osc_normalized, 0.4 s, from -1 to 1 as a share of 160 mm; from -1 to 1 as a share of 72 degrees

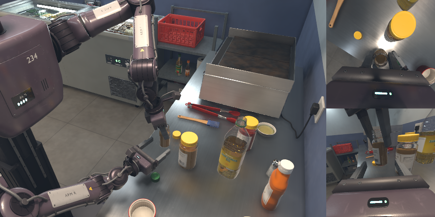R 445 218 985, 33 95 0, 95 -33 0, 83. L 459 249 1043, 26 16 -95, 50 -86 0, 42. Camera 725 -379 1693, -32 72 -62, 91 41 1

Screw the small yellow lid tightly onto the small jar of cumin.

[-0.003, -0.013, 0.004, 0.000, 0.000, 0.000, -0.51, -0.108, -0.294, -0.082, -0.002, 0.001, -0.006, 0.41]
